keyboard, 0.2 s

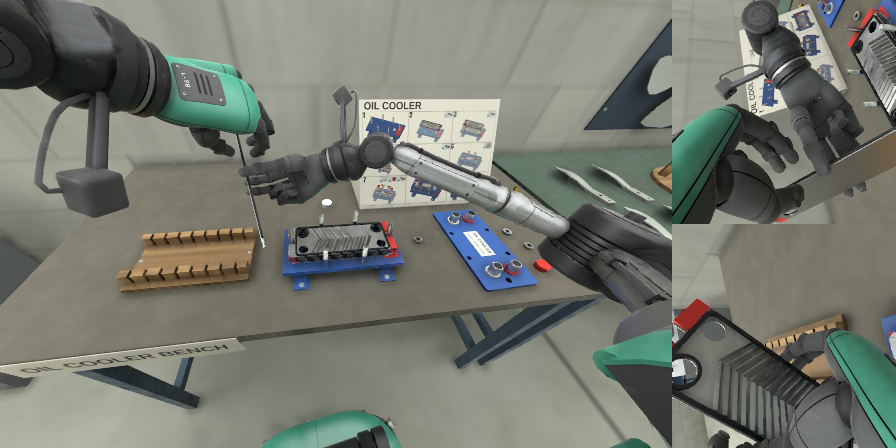R -143 222 333, -93 -1 -37, -26 74 62, 81, tips 15 0 124, 24 96 125, 6 96 125, -10 43 56, -22 42 51. L -135 154 314, -22 74 64, -93 4 -37, 19, tips 15 -30 125, 24 -64 126, 6 -63 126, -10 -40 66, -22 -39 59. Base. Head -14 37. Camera 1296, 2 70 72, 100 -3 0

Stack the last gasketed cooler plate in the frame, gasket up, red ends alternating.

R> d24 f8 w3 i6 q3 l8 x15 L> a21 r12 s19
